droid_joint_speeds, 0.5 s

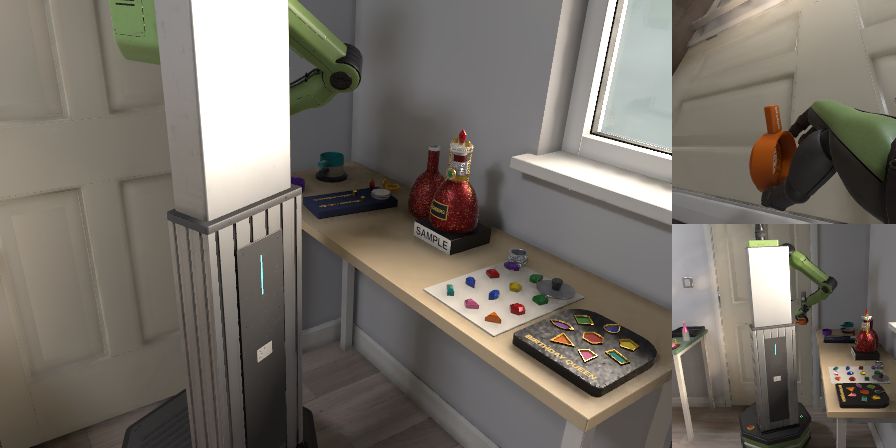R joints -42 42 111 -17 -12, 316 -356 859, 42 -45 -79, 74 67 1, 49, tips 16 5 125, 15 93 126, 6 45 63, -10 43 56. Torso joints 829. Base. Camera -885 740 1378, 53 -74 -41, -81 -59 2

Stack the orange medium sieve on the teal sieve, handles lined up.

[-0.26, 0.68, -0.64, 1.03, 0.39, 0.64, 0.000, 0.000, 0.000, 0.000, 0.000, 0.000, 0.000, 0.000, 0.000, 0.000, 0.000, 0.000, 0.000, 0.000, 0.000, -0.002]
